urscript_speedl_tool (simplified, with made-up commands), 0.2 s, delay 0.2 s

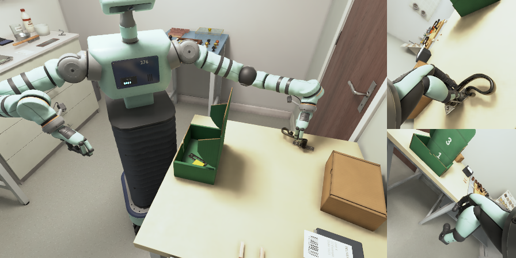R -364 546 529, 0 100 0, 93 0 -36, 21, tips 14 16 90, 14 63 91, 5 37 62. L 449 638 725, 8 100 -4, 41 0 91, 4, tips 11 -29 105, 18 -45 106, 3 -47 105. Base. Camera 677, 1 63 77, 100 -1 0

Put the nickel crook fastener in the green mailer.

right: speedl(in_tool([0.000, 0.000, 0.000, 0.00, 0.00, 0.00]), a=5)
right: rq_move(187)
right: set_thumb([0.000, 0.000, 0.000])
right: set_index([0.000, 0.000, 0.000])
right: set_middle([0.000, 0.000, 0.000])
left: speedl(in_tool([-0.010, -0.004, -0.102, 0.00, 0.02, 0.00]), a=5)
left: rq_move(255)
left: set_thumb([0.000, 0.000, 0.000])
left: set_index([0.000, 0.000, 0.000])
left: set_middle([0.000, 0.000, 0.000])
set_base([0.000, 0.000, 0.00])
